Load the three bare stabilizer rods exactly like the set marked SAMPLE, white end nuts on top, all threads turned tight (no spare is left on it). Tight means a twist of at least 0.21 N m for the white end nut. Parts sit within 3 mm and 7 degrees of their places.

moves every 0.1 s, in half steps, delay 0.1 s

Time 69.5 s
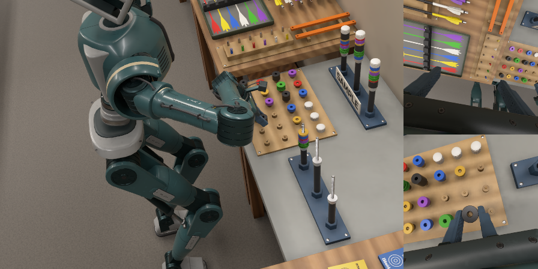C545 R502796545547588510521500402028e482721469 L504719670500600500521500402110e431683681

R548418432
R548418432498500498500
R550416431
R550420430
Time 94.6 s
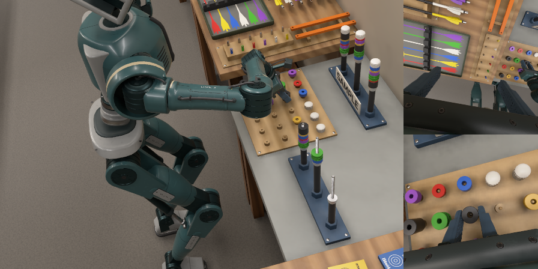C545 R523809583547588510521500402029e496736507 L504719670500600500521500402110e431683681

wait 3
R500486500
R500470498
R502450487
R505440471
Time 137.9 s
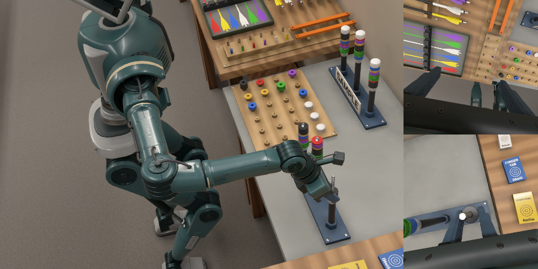C545 R539779454547588510521500402028e439726441 L504719670500600500521500402110e431682681

hold
hold
hold
hold
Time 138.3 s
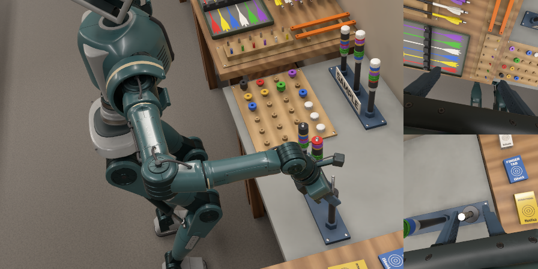C545 R539780455547588510521500402044e439726441 L504719670500600500521500402110e431682681

hold
R489492496
R473482495
R453472501
R442470515498500500500
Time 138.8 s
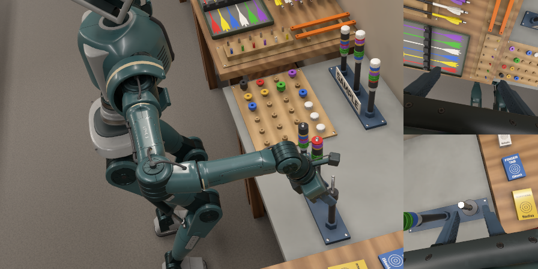C545 R535777454547588510521500402044e436726440 L504719670500600500521500402110e431682681

R444484549
R455502586e477502496
R464518611e498504498
R466522622e516502499
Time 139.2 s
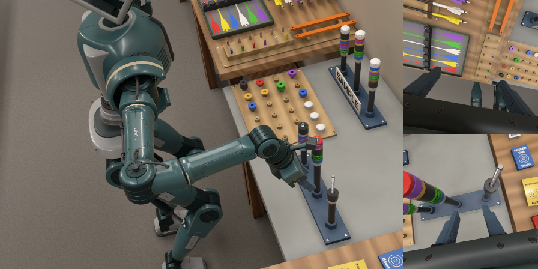C545 R524775467547588509521499402044e427726439 L504719670500600500521500402110e431682681

R467524626e533500504
R467524626e548502507
R471524626502500502500
R473524627
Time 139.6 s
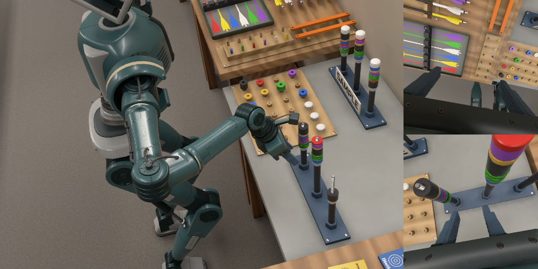C545 R518780491547588509521499402044e433726440 L504719670500600500521500402110e431682681

R476524629
R478524628e612510544
R480524630e622508562
R484522629
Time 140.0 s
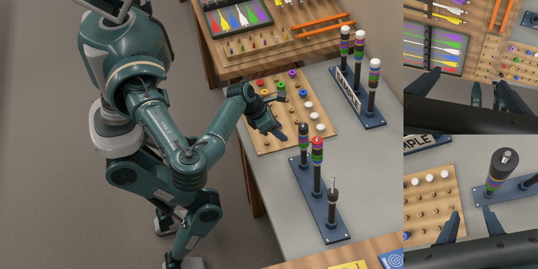C545 R512785523547588510521499402044e454729447 L504719670500600501521500402110e431682681

R484524629502500502500
R483524627
R484522629
R484522629e580522629
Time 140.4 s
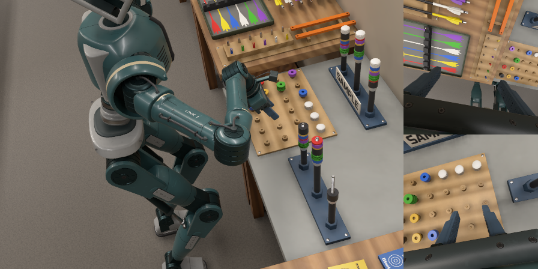C545 R509791551547588510521500402044e480733467 L504719670500600501521500402110e431682681

R484522629
R484522629
R482524630
R483522627
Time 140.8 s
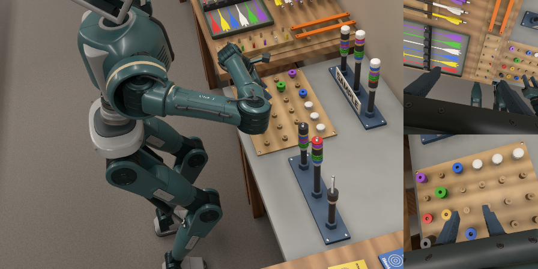C545 R506796579547588510521499402044e494739496 L504719670500600501521500402110e431682681

R486520621e505516621
R488518606502500502500
R490512577
R494508546
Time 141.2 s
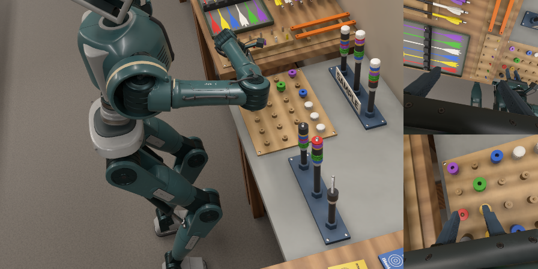C545 R503800603547588510520500402044e495744523 L504719670500600500521500402110e431682681

R500504520500498500500
hold
hold
hold
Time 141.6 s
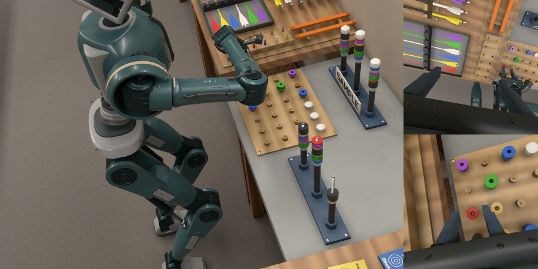C545 R502801607547588510521500402044e494745529 L504719670500600500521500402110e431682681

hold
R500510500
R500522500
R498538500
R498544500
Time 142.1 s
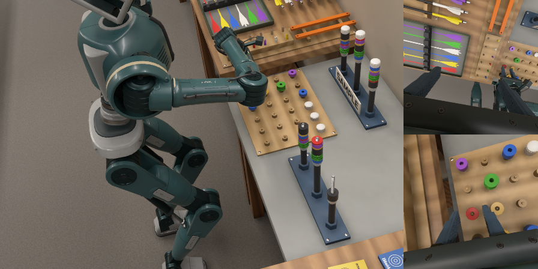C545 R503803607547588510521500402044e494746529 L504719670500600500521500402110e431682681

R500534500
R500522500
hold
hold
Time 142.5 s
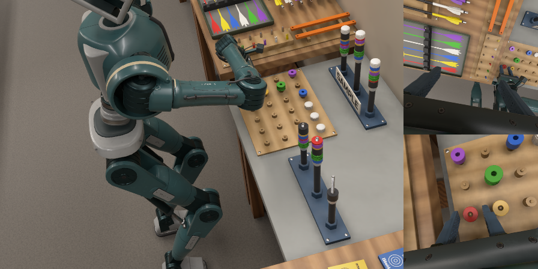C545 R502810607547588510521500402044e493750529 L504719670500600500521500402110e431682681

R500500500500500500472
hold
hold
hold
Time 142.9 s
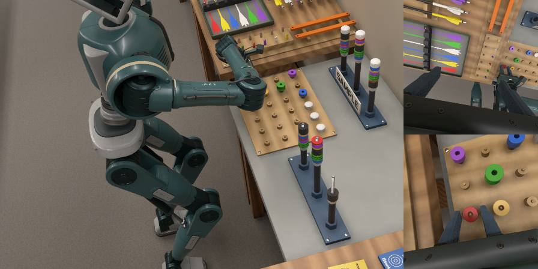C545 R502810607547588510521500402033e493750529 L504719670500600500521500402110e431682681

hold
hold
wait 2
R500486500
R500470498
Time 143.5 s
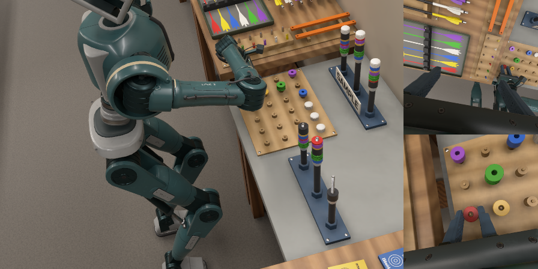C545 R502810607547588510521500402028e493750529 L504719670500600500521500402110e431682681

R502454489
R503448473
R507450440
R510456411e512470412
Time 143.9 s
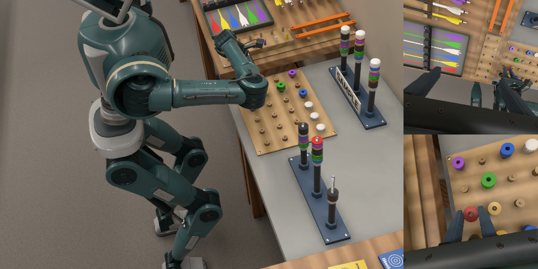C545 R503802604547588510521500402028e494746526 L504719670500600500521500402110e431682681

R512458392e506466391
R511456384500500500500e495464379
R512456380e482464375
R512456382
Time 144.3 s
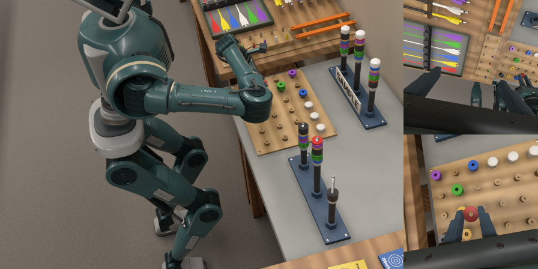C545 R505792582547588511521501402028e495739503 L504719670500600500521500402110e431682681

R512454380
R512454380498500498500
R512456380
R512456380e411468383
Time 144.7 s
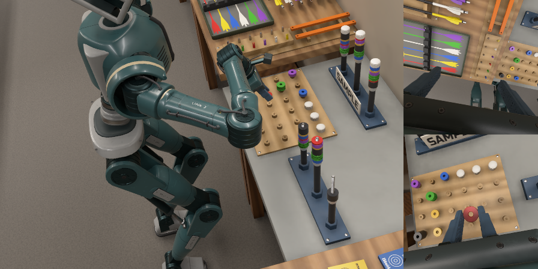C545 R507782557547588511522500402028e486732476 L504719670500600500521500402110e431682681

R512454380e398470393
R512454382e391480407
R512454382
R512454382
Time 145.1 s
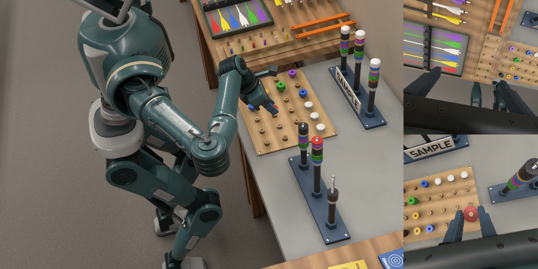C545 R509772531547588511522500402028e464726452 L504719670500600500521500402110e431682681

R512456382
R514456381498500498500
R520458380
R529464383
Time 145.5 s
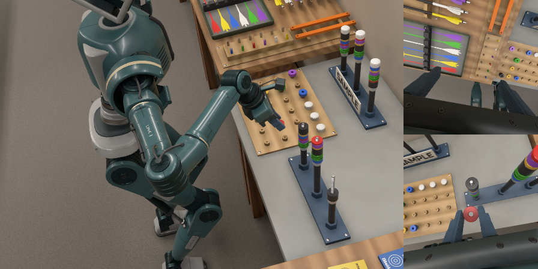C545 R512762505547588511522500402028e440725441 L504719670500600500521500402110e431682681

R543474384e464506493
R556484388e489506496
R567494394e512502500
R574500398e529498505
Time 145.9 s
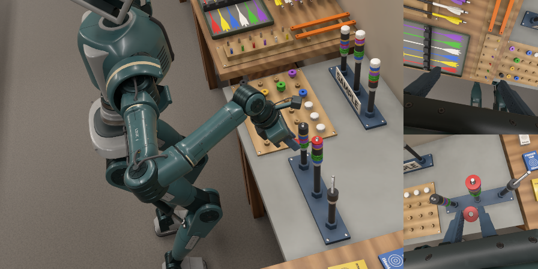C545 R521756479546588511522501402028e431726439 L504719670500600500521500402110e431682681

R574504407
R566506420
R548504444
R529502468
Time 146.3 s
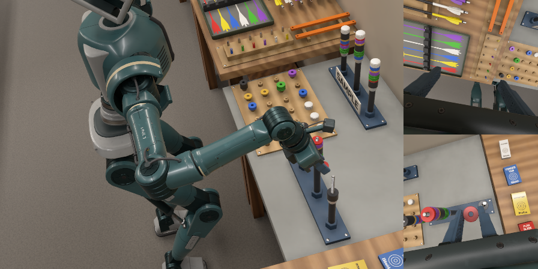C545 R536757459546588511522501402028e438725441 L504719670500600500521500402110e431682681

R513500485
hold
hold
hold
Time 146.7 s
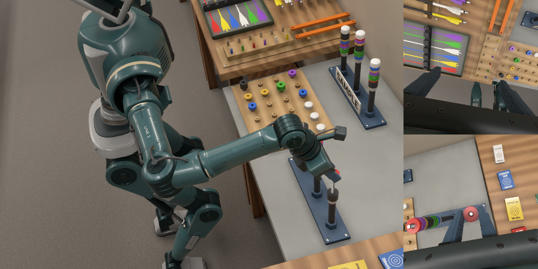C545 R539757454547588510522500402028e441725441 L504719670500600500521500402110e431682681

R500506502
R500512502
R500514500
R498516500
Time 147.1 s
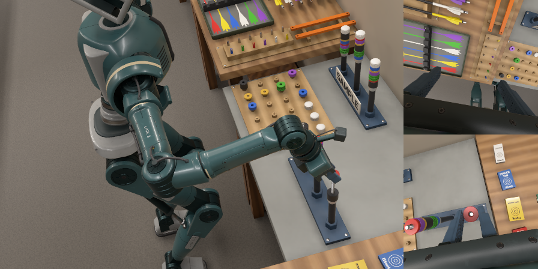C545 R539759455547588510522500402028e441725441 L504719670500600500521500402110e431682681

R500526500
R500538500
R500548500
R500554500
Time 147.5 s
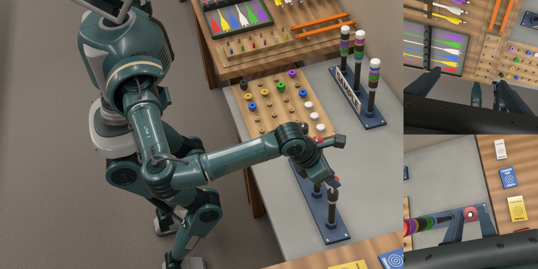C545 R539764455547588510522500402028e440726441 L504719670500600500521500402110e431682681

R500546500
R500534500
R500518500
R500508500500500500516
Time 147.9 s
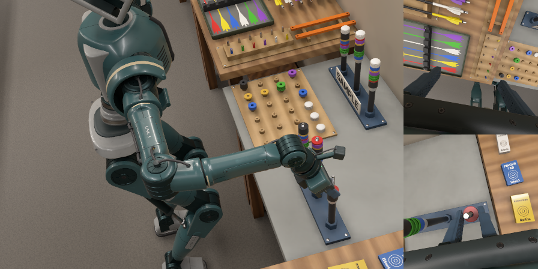C545 R539774455547588510522500402028e439726441 L504719670500600500521500402110e431682681

hold
hold
hold
hold
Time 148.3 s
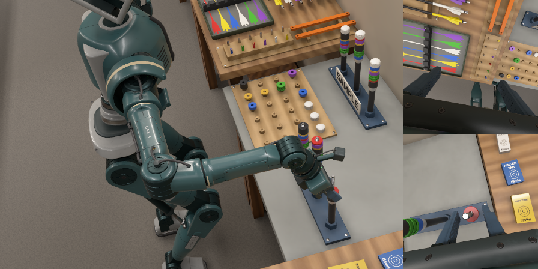C545 R539775454547588510522500402044e439726441 L504719670500600500521500402110e431682681

hold
R485496499
R469494498
R448492506
R436496526e443500490
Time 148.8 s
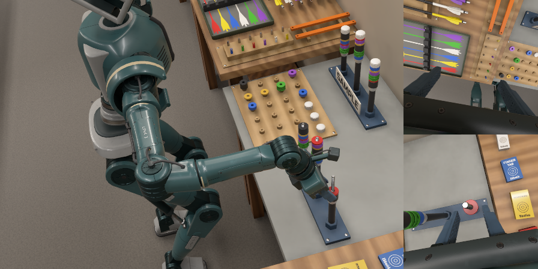C545 R535774454547588510521500402044e436726440 L504719670500600500521500402110e431682681

R443506564e458502494
R457516598e483502497
R465522617e506498499
R467524624e522500500
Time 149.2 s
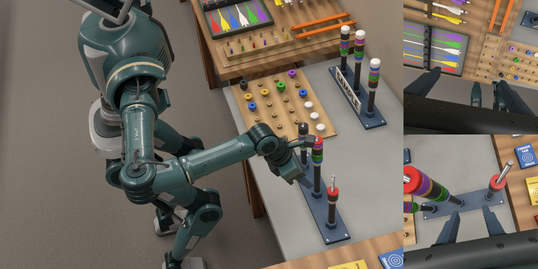C545 R523776470547588510521499402044e427726439 L504719670500600500521500402110e431683681

R471526628
R476526629
R481526628502500502500
R486524629
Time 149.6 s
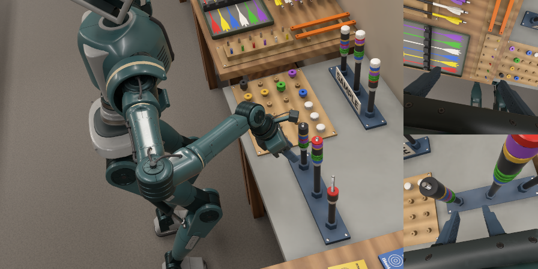C545 R518781498547588510522499402044e436726440 L504719670500600500521500402110e431682681

R492524630e614514544
R498524631e624512562
R504522629
R506524629
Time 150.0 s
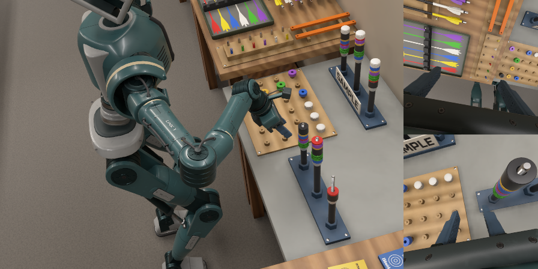C545 R517786526547588510522499402044e459729449 L504719670500600501521500402110e431682681

R505524631502500502500
R504524629e592524611
R506524629e580520619
R506524629
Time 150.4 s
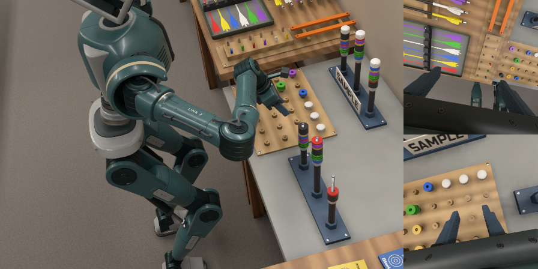C545 R518792554547588510521500402044e483734471 L504719670500600501521500402110e431682681

R505524631
R504522629
R504520619
R504518605e513510601
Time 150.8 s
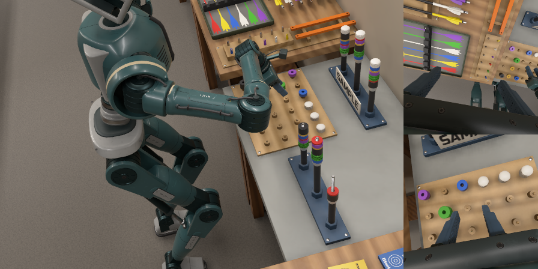C545 R519796579547588510521500402044e494740499 L504719670500600501521500402110e431682681

R504514575
R503508546
R502504520500500502500
R501500506
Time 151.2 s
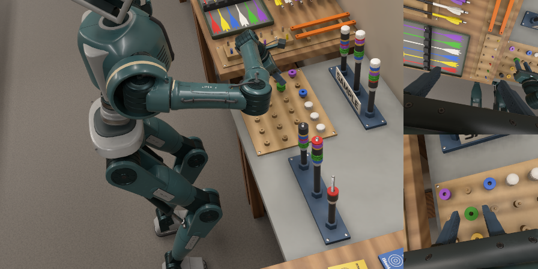C545 R520799597547588510521500402044e496742516 L504719670500600500521500402110e431682681

hold
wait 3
R502500498
hold
hold
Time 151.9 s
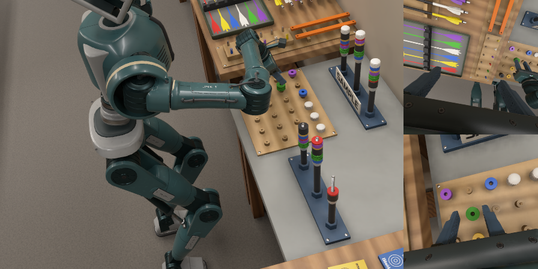C545 R520799597546588510521500402044e496742517 L504719670500600500521500402110e431682681

hold
R500510500
R498524500
R498538500
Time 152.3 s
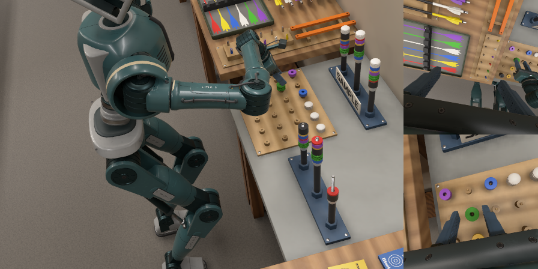C545 R520801597546588510521500402044e496742517 L504719670500600500521500402110e431682681

R498544500
R498534500
R498522500
hold
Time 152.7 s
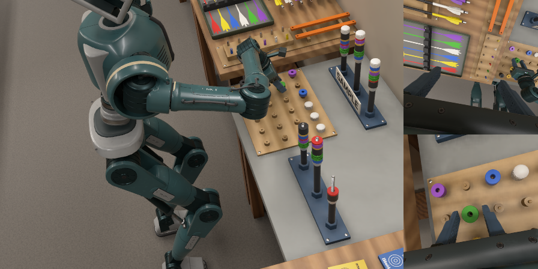C545 R520808597546588510521500402044e495747517 L504719670500600500521500402110e431682681

R500502500
R500500500502500500482
hold
hold
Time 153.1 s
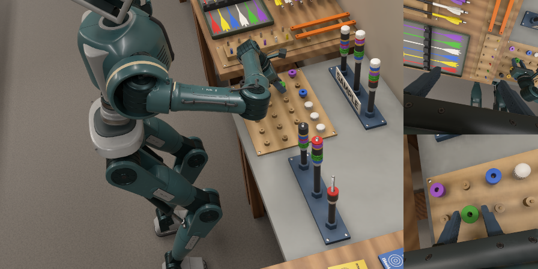C545 R520809597547588510521500402040e494747517 L504719670500600500521500402110e431682681

hold
hold
hold
R500484500
R502468498
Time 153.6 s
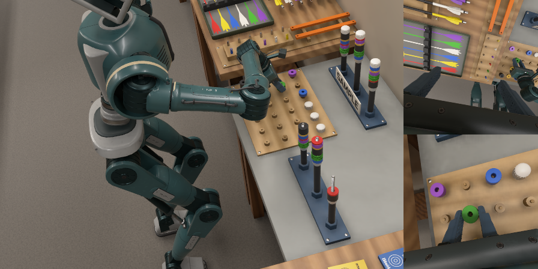C545 R520809597547588511521501402029e494747517 L504719670500600500521500402110e431682681

R503452485
R504442467
R510438435
R515438408
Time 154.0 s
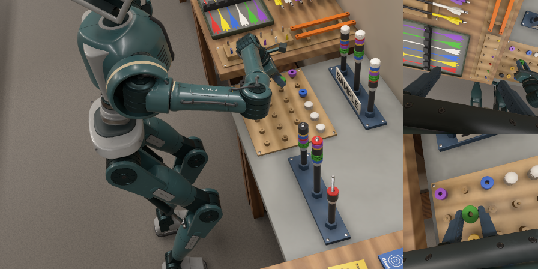C545 R520800593547588511521501402029e496743513 L504719670500600500521500402110e431682681

R516438393498500498500e487458397
R515438387e477452390
R517436385
R517436385
